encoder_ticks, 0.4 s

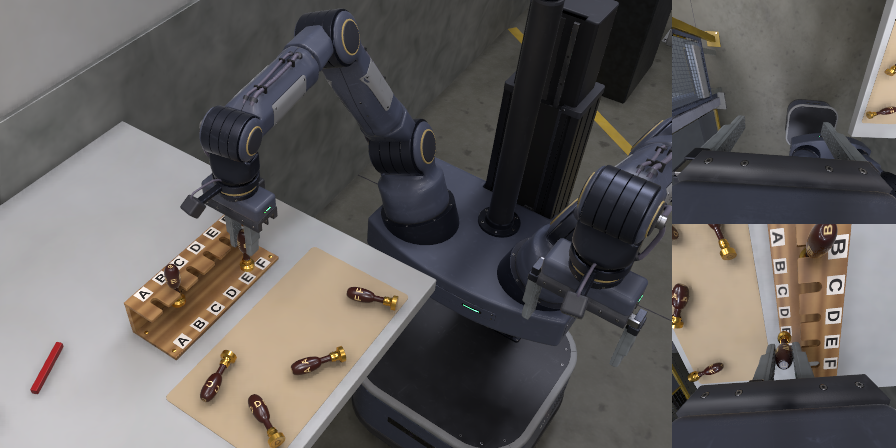R joints -12 27 1 63 -20 95 10, 515 -208 951, 0 0 -100, 4 -100 0, 23. L joints -8 19 0 47 -22 115 -2, 452 305 1071, 0 0 -100, 0 -100 0, 110. Torso joints 305. Base. Camera 1102 421 1860, -56 -42 -71, -61 79 1
1913,2353,2064,2765,1820,3124,2164,23,1960,2262,2048,2584,1797,3359,2030,110,305,0,0,2048

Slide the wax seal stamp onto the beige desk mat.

1906,2354,2065,2768,1818,3123,2171,0,1960,2261,2048,2584,1797,3359,2030,110,305,0,0,2048
